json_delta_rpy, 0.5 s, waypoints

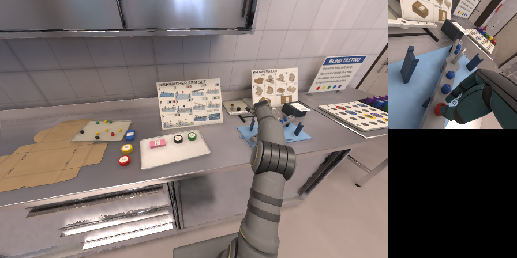R 553 -348 85, 17 3 -98, 18 -98 0, 2, tips 13 29 104, 13 50 106, 6 36 63. Base. Camera 25 141 565, 78 -16 -61, -20 -98 0

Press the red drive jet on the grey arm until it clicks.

{"arm": {"position": {"x": -0.3, "y": 0.1, "z": -10.8}, "grip": 0.01, "thumb": {"thumb_x": 0.2, "thumb_y": 6.1, "thumb_z": -1.3}, "index": {"index_x": 1.4, "index_y": -8.1, "index_z": -1.3}, "middle": {"middle_x": 0.0, "middle_y": 0.0, "middle_z": -1.0}}, "base": {"forward": 0.0, "left": -0.2, "turn_left": 0.0}}
